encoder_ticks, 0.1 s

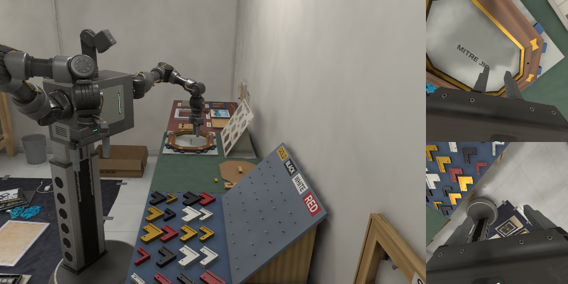R joints 146 46 -132 113 -78 34 147, 448 -373 1172, 0 0 -100, 0 -100 0, 110. L joints 79 109 -99 105 -70 -2 -36, 192 677 889, 0 0 -100, 85 -53 0, 33. Torso joints 757. Base. Camera 1246 -1055 1643, -44 82 -37, 87 49 5
3711,2568,544,3334,1156,2436,3716,110,2941,3290,924,3245,1252,2027,1634,33,757,0,0,2048

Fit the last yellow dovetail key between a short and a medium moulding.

3710,2568,544,3333,1156,2436,3716,110,2938,3218,940,3317,1240,1998,1733,33,757,0,0,2048
